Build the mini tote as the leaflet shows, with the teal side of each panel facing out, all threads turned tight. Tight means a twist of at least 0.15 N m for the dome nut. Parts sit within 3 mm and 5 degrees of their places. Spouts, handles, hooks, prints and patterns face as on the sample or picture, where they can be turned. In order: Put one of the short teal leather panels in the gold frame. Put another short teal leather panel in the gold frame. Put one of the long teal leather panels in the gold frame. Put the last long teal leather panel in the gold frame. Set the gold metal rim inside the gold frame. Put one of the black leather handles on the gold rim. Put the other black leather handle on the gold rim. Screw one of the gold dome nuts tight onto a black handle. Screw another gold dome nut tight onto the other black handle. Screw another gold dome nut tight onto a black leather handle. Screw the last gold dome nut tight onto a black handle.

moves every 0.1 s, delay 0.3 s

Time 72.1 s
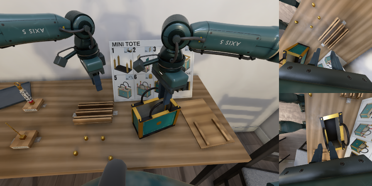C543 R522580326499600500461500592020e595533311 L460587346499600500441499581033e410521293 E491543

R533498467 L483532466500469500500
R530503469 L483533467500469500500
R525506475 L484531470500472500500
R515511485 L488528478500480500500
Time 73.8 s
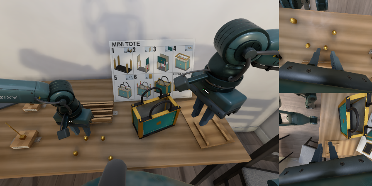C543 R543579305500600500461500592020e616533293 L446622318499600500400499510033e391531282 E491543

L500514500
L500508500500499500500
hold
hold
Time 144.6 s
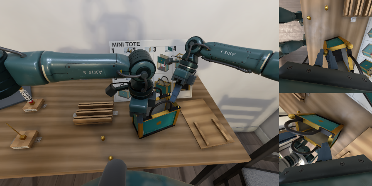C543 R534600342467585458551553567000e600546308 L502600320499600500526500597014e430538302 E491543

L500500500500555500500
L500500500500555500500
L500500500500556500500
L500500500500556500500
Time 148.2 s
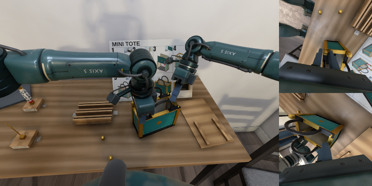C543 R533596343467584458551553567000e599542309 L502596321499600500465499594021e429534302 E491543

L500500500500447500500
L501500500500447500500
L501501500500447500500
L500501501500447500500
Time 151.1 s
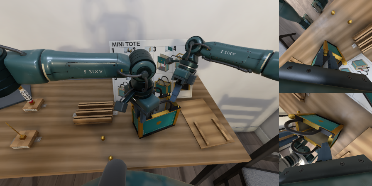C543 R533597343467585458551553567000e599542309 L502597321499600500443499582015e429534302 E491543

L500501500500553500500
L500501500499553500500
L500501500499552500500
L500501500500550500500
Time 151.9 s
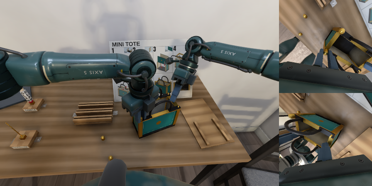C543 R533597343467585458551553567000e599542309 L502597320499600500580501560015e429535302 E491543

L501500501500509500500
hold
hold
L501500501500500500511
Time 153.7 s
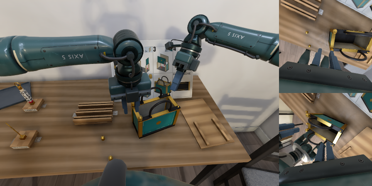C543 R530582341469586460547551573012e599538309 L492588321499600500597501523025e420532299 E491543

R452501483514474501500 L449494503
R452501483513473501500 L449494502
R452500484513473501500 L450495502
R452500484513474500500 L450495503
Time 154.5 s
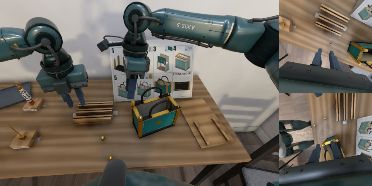C543 R491577327486597482477515596034e570531319 L448583323500600500597500523025e387532278 E491543

R463526488508474497500 L456495502
R476539492505479498500 L466496502500500500500
R489548496503484499500 L477497502
R497553499501487500500 L489499501
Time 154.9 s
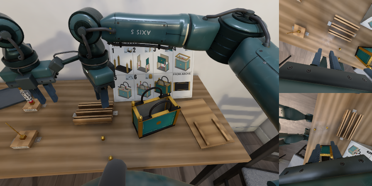C543 R470580320496600493439503580034e547529320 L427581325500600500597500523025e378533267 E491543

R499552500500489500500 L497500500
R500547500500491500500
R500539500500493501500
R501531500
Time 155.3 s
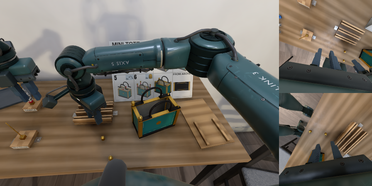C543 R463599317500600498421501561034e538538319 L416579325500600500597500523025e375533262 E491543

R501521501
R500511501
hold
R500500499
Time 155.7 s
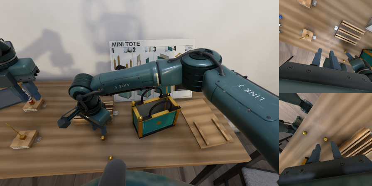C543 R463617317499600498415500552034e537547318 L416579325500600500597500523025e375533262 E491543

hold
R500501500
R500507501
R500514500
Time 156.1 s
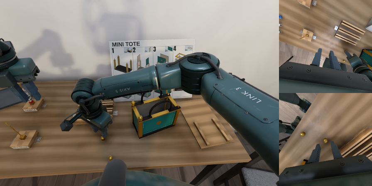C543 R463620317499600498415500552034e537549318 L416579325500600500597500523025e375533262 E491543

R500518500
R500519500
R500518500
R500514500
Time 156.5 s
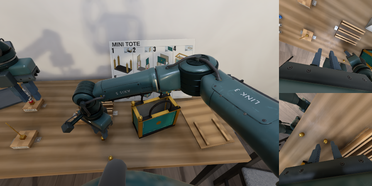C543 R463623317499600498415500552034e537550318 L416579325500600500597500523025e375533262 E491543

R500508500
hold
R500500500
R500500500500500500466
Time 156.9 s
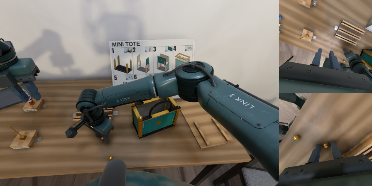C543 R463630317499600498415500552034e536555317 L416579325500600500597500523025e375533262 E491543

hold
hold
hold
hold
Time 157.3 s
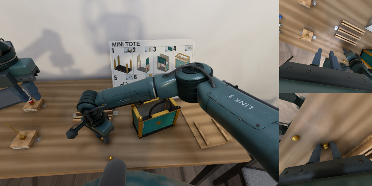C543 R463631317499600498415500552027e536555317 L416579325500600500597500523025e375533262 E491543

hold
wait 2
R500489500500499500500
R500477500500497500500
R500464500500496500500
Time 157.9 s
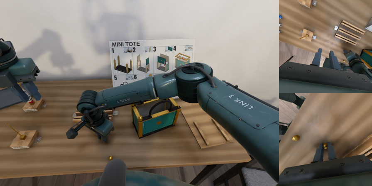C543 R463631317499600498415500552014e536555317 L416579325500600500597500523025e375533262 E491543

R500455499500496499500
R500449500500495499500
R500447500500495500500 L502500500500500500475
R500448500500495500500 L510501501501500498500
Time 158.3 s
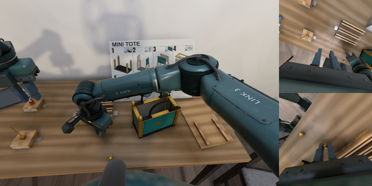C543 R463619317499600498413500549014e537550318 L416579325500600500597500523025e375533262 E491543

R500449500500494500500 L522503502502499496500
R504450502499493500500 L534505502502498494500
R511452505499491500500 L544507503503498493500e508501514
R524463512500487500500 L549507503503498492500e509501515
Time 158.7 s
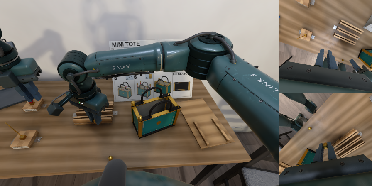C543 R463596317499600499409500541014e538538319 L419580325502600501597498523008e376533262 E491543

R536475518500484500500 L552507503503497491500e511502517
R544487523500482499500 L553507503503497490500
R546495524500482499500 L552507503503498490500
R547500524500482500500 L551507503503498491500
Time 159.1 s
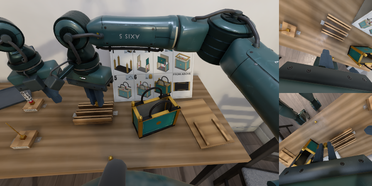C543 R471578321499600499403499525014e544528319 L438583327512599505596487526000e379534268 E491543

R547501524500482500500e543501497 L552507503503497491500
R547501524500482499500 L552507503503497490500
R546499523500482499500 L551507503503498490500
R547500524500482499500 L551507503503498490500
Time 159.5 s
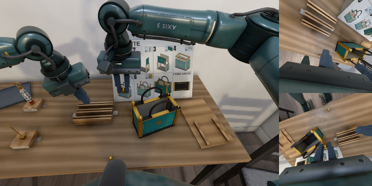C543 R491576331499600499400499498014e562528320 L461586328525596510592473529000e385537276 E491543

R547500524500482500500 L551507504503498491500
R547500524500482500500 L548507503502498491500e523506518
R546502523500481500500 L543508502502498492500e522509515
R539514520500479499500 L531511502502498494500e516512510
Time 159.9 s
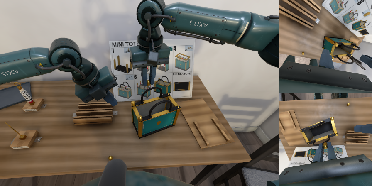C543 R511576342499600499404499472014e579530317 L483589329539591515586459530000e393541285 E491543

R529528515500478499500 L518515501501499496500e509510505
R516537508500481499500 L508518501
R505535503500485500500 L503516501
R500530500500491500500 L501513499
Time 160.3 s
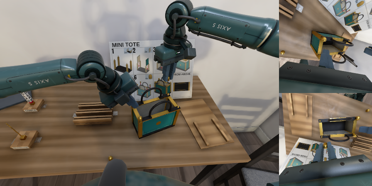C544 R530580351499600499417499445014e592532313 L500594329547586519580450532000e403545291 E491543

R499522500 L500509500
R499512500 L500506500
L500505500
L500503500
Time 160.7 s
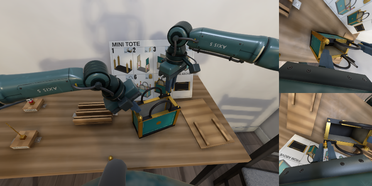C543 R532594352500600498428499431014e594539312 L501600330548586519580449531000e404549292 E491543

L500504500
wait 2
R501502501
R501504501501500501500
R501506501
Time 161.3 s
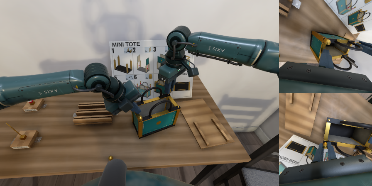C543 R531593353500600499428499430014e593538313 L500598330548586519580448532000e404547292 E491543

R500505500
R500505500
R500505501
hold
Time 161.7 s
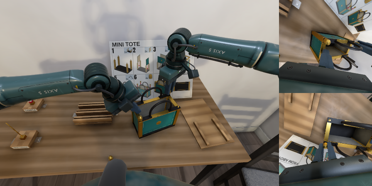C543 R531595353499600500428499430014e594538312 L500598330548586519580448532000e404547292 E491543

hold
R500501501500523500500
R500501501500546500500
R500501500500554500500
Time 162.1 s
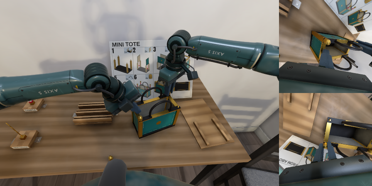C543 R531596353499600500428499430014e594539312 L500598330548586519580448531000e404547292 E491543

R500501500500555500500
R500501500500556500500e500499500
R500501501500555500500
R500501501500555500500
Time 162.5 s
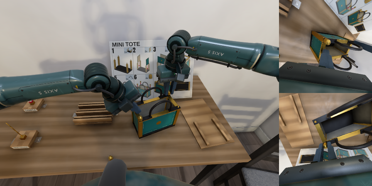C543 R531596353499600500401499488014e594540312 L500598330548586519580448532000e404547292 E491543

R500501500500556500500
R500501500500556500500e501498500 Le500501500
R500501500500556501500
R500501500500556501500
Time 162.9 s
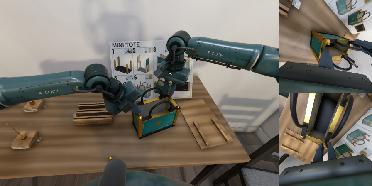C544 R532599351499600499423500564014e595543311 L501601329548586519579448532000e405550290 E491543

R500501500500556500500
R500501500500556500500
R500501500500555500500e499498501
R500501500500555500500
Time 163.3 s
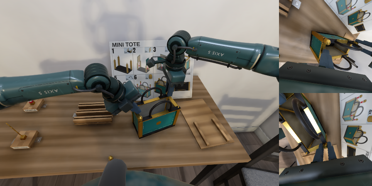C543 R531596353499600499497500600014e594540312 L500598330548586519580448532000e404547292 E491543

R500501500500556500500
R500501500500556500500
R500501500500555500500
R500501500500555500500
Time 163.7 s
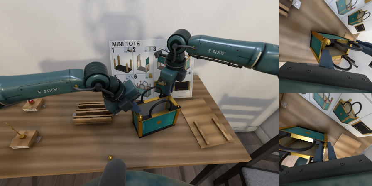C543 R531595353499600499572501570014e594538312 L500597330548586519580448532000e404546292 E491543

R500501500500555500500
R500501500500556500500e500499500
R500501500500556500500
R500501500500555500500
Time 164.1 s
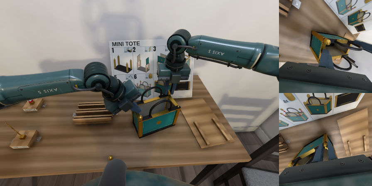C543 R531595353499600499600501495014e594539312 L500597330548586519580448532000e404546292 E491543

R500501500500555500500
R500501501500555500500
R500501501500556500500e500499500
R500501501500556500500
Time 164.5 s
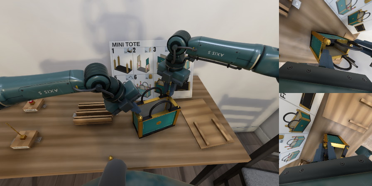C543 R531596353499600500563500423014e594540312 L500598330548586519580448531000e404547292 E491543

R500501500500551500500
R500501500500533500500
hold
R500501501500502500500
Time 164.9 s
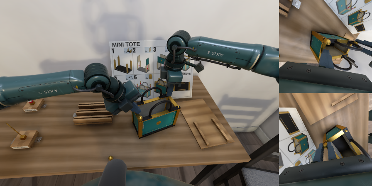C543 R531596353499600500486499401014e594540312 L500598330548586519580448531000e404547292 E491543

hold
R500501500500500500510
R500501500500500500507
hold
R500500501
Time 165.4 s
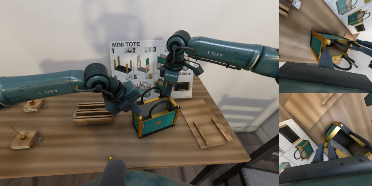C543 R531596353499600500467499406014e594540313 L500598330548586519580448531000e404547292 E491543

R500500501500496500500
R500500501500478500500
R500500500500459500500
R500500500500450500500
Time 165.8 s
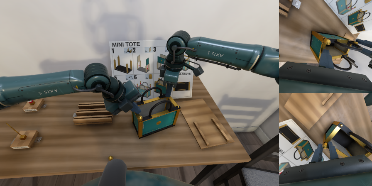C543 R531596353499600500467499406021e594541312 L500598330548586519580448532000e404547292 E491543

R501500500500448500500e502496499
R501500501500447500500
R500499501500447500500
R499500501500448500500
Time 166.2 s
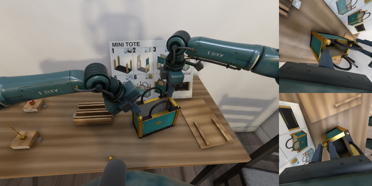C543 R531596353499600500517500401021e594541312 L500598330548586519580448532000e404547292 E491543

R500500500500448500500
R500500500500447500500
R500500500500447500500
R500500501500448500500
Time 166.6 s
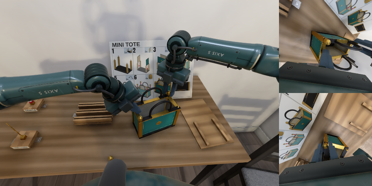C543 R531596353499600500582501443021e594540312 L500598330548586519580448532000e404547292 E491543

R500500501500447500500
R500501500500448500500
R500501500500447500500
R500500500500448500500e499496501
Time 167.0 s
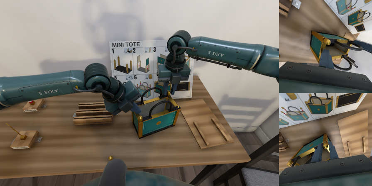C543 R531596353499600500598501518021e594540312 L500598330548586519580448532000e404547292 E491543

R500500501500447500500
R500500501500447500500
R501501500500448500500
R500501500500448500500
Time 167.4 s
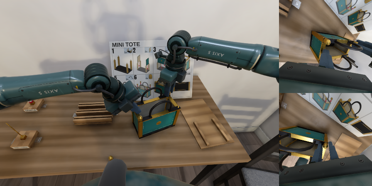C543 R531596353499600499557501582021e594540312 L500598330548586519580448531000e404547292 E491543

R500501500500447500500
R500500501500448500500
R500500501500448500500
R500500500500447500500
